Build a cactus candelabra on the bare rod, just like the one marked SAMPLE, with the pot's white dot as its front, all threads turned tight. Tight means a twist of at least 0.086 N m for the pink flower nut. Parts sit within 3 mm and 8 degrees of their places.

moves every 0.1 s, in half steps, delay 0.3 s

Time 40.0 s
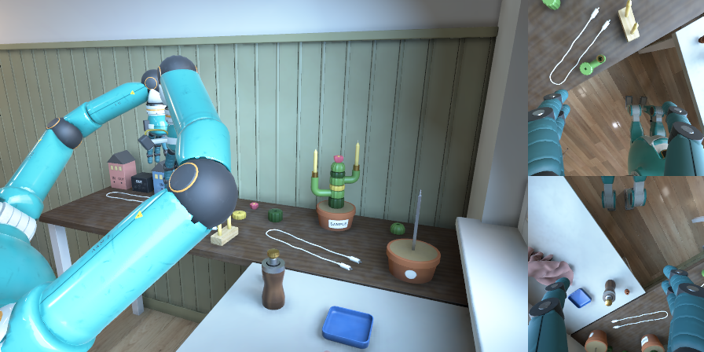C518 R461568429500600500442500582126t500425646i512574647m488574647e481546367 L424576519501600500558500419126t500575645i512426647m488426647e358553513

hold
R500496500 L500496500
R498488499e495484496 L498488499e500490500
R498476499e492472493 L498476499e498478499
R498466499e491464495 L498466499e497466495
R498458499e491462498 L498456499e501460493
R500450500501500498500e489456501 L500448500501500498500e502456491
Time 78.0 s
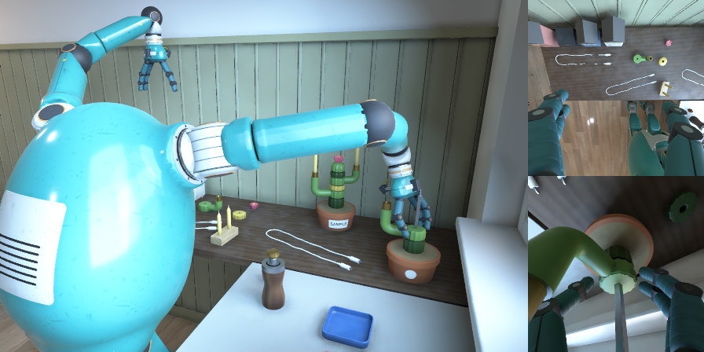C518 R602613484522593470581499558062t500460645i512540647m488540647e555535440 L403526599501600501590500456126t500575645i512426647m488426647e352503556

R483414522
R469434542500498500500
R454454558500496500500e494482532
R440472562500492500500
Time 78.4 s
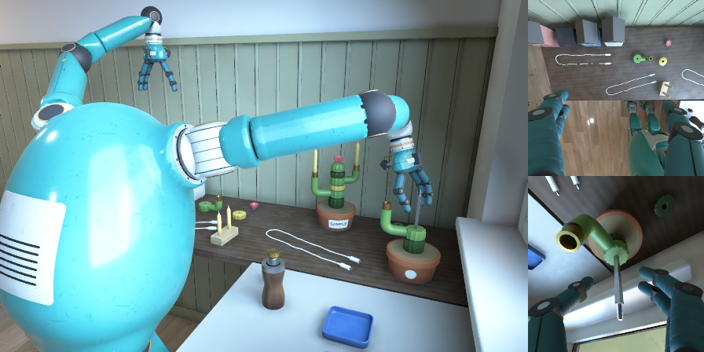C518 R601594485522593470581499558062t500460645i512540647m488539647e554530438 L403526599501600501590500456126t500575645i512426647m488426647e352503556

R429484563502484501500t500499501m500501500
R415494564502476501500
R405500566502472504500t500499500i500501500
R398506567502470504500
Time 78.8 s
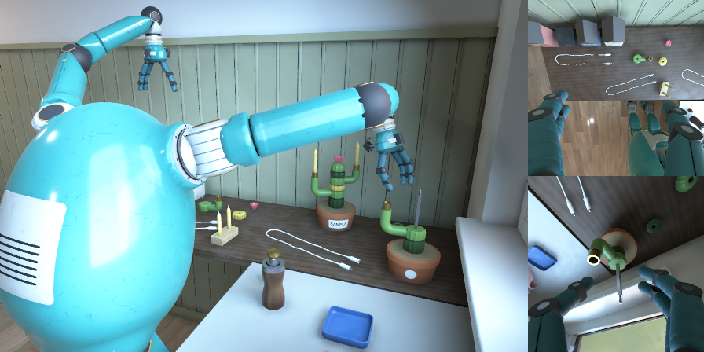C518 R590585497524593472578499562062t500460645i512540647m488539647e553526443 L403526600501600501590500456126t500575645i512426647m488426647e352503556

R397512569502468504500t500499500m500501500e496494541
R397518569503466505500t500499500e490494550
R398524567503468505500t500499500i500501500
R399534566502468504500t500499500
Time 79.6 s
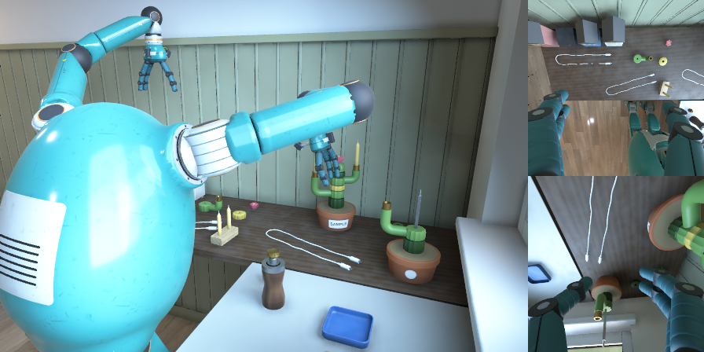C518 R548591527529595487542499591066t500458646i512541647m488541647e550527461 L403526599501600501590500456126t500575645i512426647m488426647e352503556

R402542566500466506500t500499500e464522575
R404540567500466506500t500499500
R404542564502468504500t500499500i500501500m500501500
R401544564502468504500t500499500
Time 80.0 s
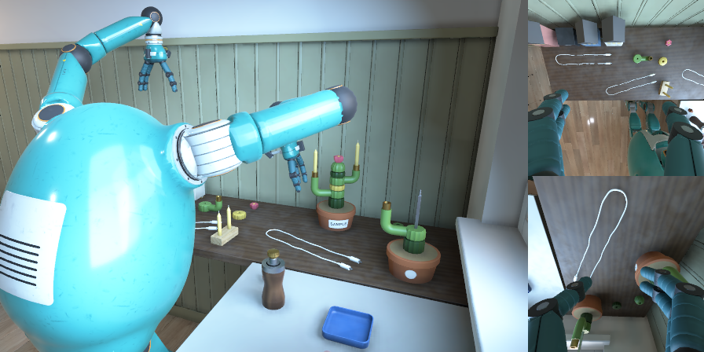C518 R526600541529596495519499598068t500457646i512542647m488542647e544530477 L403526599500600501590500456126t500575645i512426647m488426647e353503556

R404540564500468506500t500499500i500501500m500501500
R402540566500468506500t500499500e435530568
R405542566502468504500t500499500i500501500m500501500e428528564
R406540564500468503500t500499500e423530557
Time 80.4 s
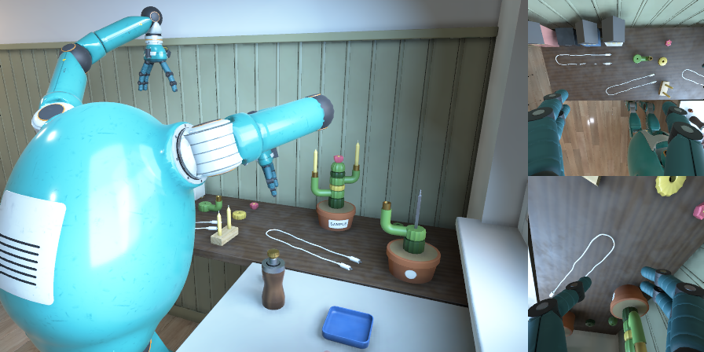C518 R505609555526597501494500600069t500456646i512543647m488543647e533537493 L403526599501600501590500456126t500575645i512426647m488426647e352503556

R410536562500470503500e422532549
R421536550500474503500e430532540
R437528541500478503500t500499500i500501500m500501500e442526529
R457518531500484503500e457516518
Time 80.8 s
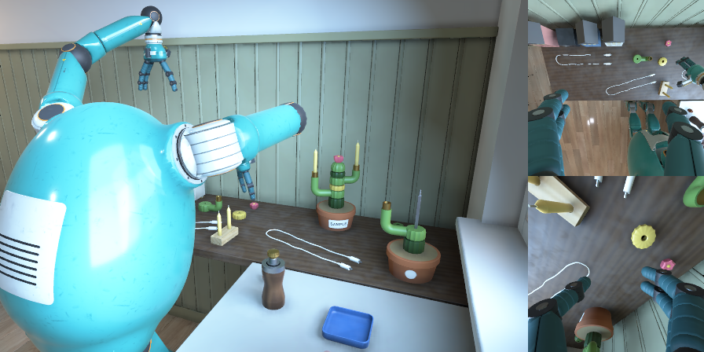C518 R484617570522597506471500596071t500456646i512543647m488543647e518543507 L403526599501600501590500456126t500575645i512426647m488426647e352503556

R472512520502490501500
R486506509
hold
hold
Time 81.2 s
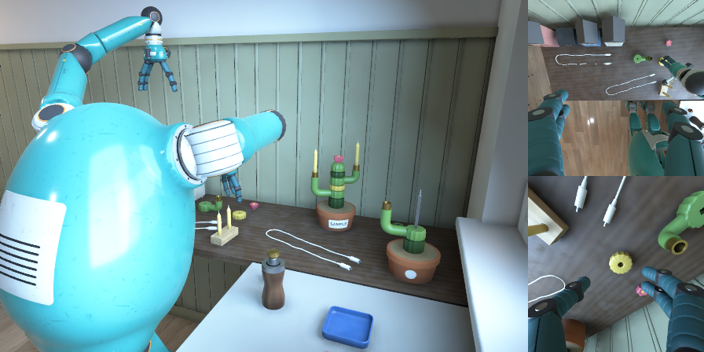C518 R472623578519598508458501591072t500455646i512544647m488544647e504549514 L403526599501600501590500456126t500575645i512426647m488426647e352503556

R500500500
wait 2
R507514504t500502500i500498500m500499500
R515530508499500502500t500507500i500495500m500495500
R520548510t500503500i500498500m500498500
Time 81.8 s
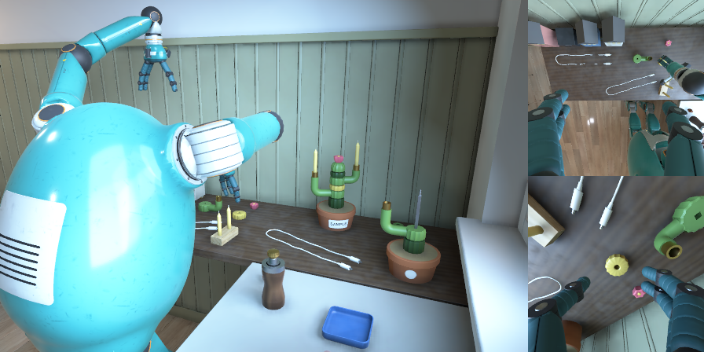C518 R471623579519598510457500590072t500455646i512544647m488544647e502550514 L403526599501600501590500456126t500575645i512426647m488426647e352503556

R522556511t500510499i500492499m500492499
R517560507t500499500i500499500m500500499
R510554504i500501500m500501500
R503542503m500503500
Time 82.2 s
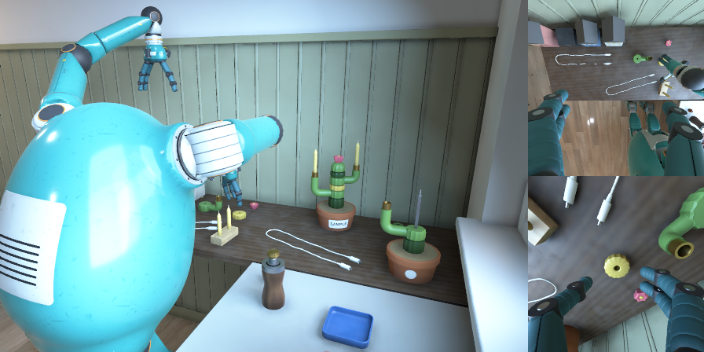C518 R474629580519598509457500590065t500459646i512541647m488541647e502554514 L403526599501600501590500456126t500575645i512426647m488426647e352503556

R500530500i500502500
R500514500
hold
hold
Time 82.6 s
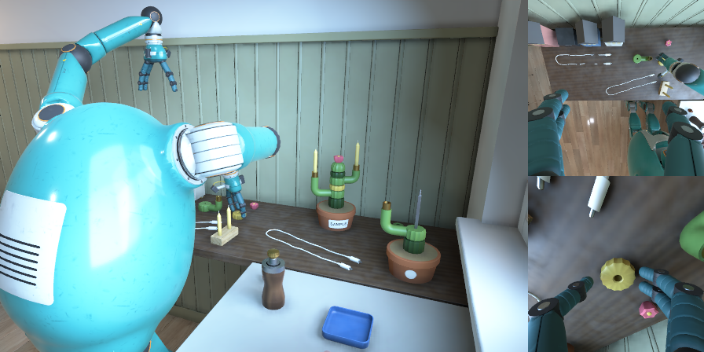C518 R476641581519598509457500590064t500459646i512540647m488541647e500561514 L403526599501600501590500456126t500575645i512426647m488426647e352503556

R500500500
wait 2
Rt500508500i500492500m500492500
Rt500512500i500488500m500488500
Rt500512500i500488500m500488500
Rt500510500i500489500m500489500
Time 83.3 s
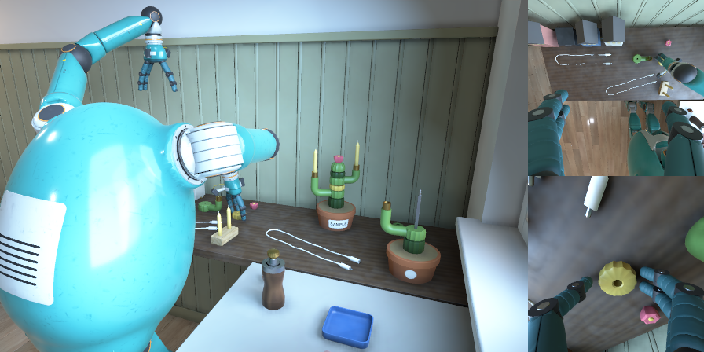C518 R476643581519598509457500590066t500458646i512541646m488541646e499562514 L403526599501600501590500456126t500575645i512426647m488426647e352503556

Rt500508498i500495499m500495499
Rt500518494i500487497m500488497
Rt500528489i500480494m500480494
Ri500479494m500479494
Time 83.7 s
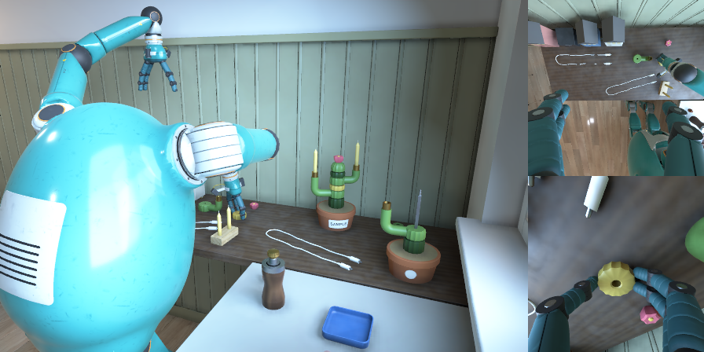C518 R476643581519598509457500590046t500468646i512531647m488531647e499562514 L403526599501600501590500456126t500575645i512426647m488426647e352503556

R500490500t500528490i500476493m500477493
R500470500
R505440497e518456500
R512412492500502500500
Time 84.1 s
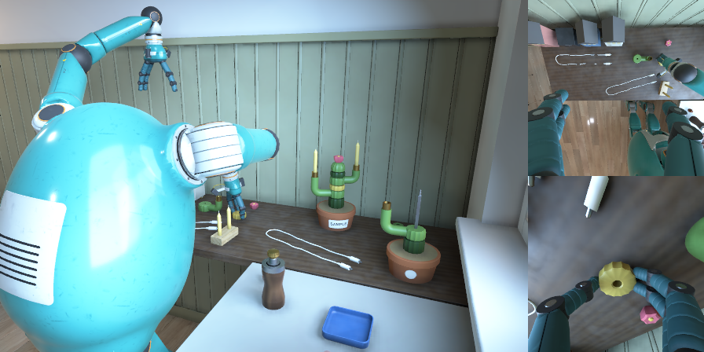C518 R476643581519598509457500590043t500471645i512531647m488531647e499562514 L403526599501600501590500456126t500575645i512426647m488426647e352503556

R526394486500508500500
R538392475499512502500
R554394465499516502500
R567404457498520499500e564436460
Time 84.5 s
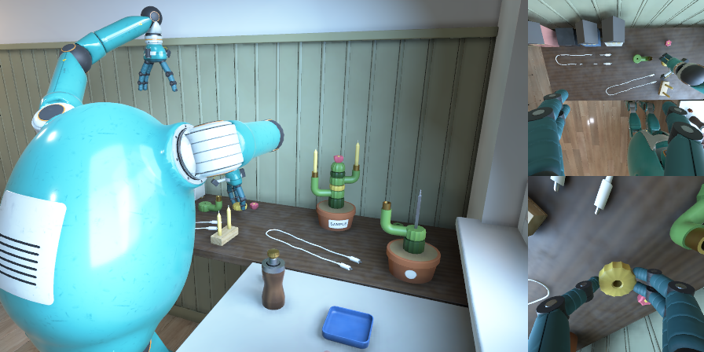C518 R477630581519598509457500590043t500471645i512531647m488531646e503554514 L403526599501600501590500456126t500575645i512426647m488426647e352503556

R575414451498522499500e564440455
R579418450497524500500e562446448
R580418448499524502500
R580418448500524500500
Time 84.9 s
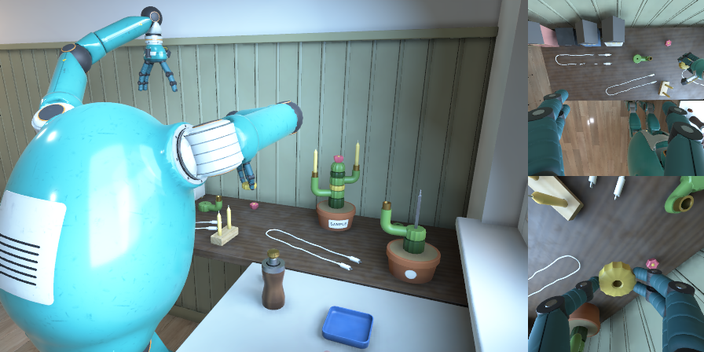C518 R488608573520598507468499595043t500471645i512531647m488531646e517540507 L403526599501600501590500456126t500575645i512426647m488426647e352503556

R580420448498524499500
R580420448497524500500
R580420448497522500500e534460440
R580420448498522499500e529460440
